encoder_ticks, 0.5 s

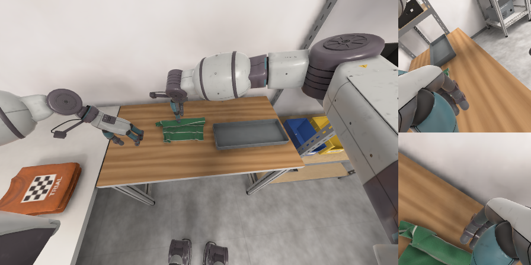R joints 110 11 -108 94 61 -66 82, 667 181 867, -23 -4 -97, 95 20 -23, 42, tips 21 27 153, 30 89 155, 6 89 154. L joints 73 89 -73 122 111 -48 -61, 463 360 899, 0 0 -100, -20 98 0, 49, tips 21 -23 153, 30 -92 155, 5 -93 154. Torso joints 482. Camera 186 9 1434, 57 7 -82, 13 -99 0
3297,2170,819,3114,2745,1301,2976,42,21,27,153,30,89,155,6,89,154,2881,3059,1221,3436,3309,1500,1354,49,21,-23,153,30,-92,155,5,-93,154,482

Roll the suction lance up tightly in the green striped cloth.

3303,2164,846,3076,2851,1274,2897,42,21,27,153,30,90,155,6,89,154,2881,3059,1221,3436,3309,1500,1354,48,22,-23,153,30,-92,155,6,-92,154,482
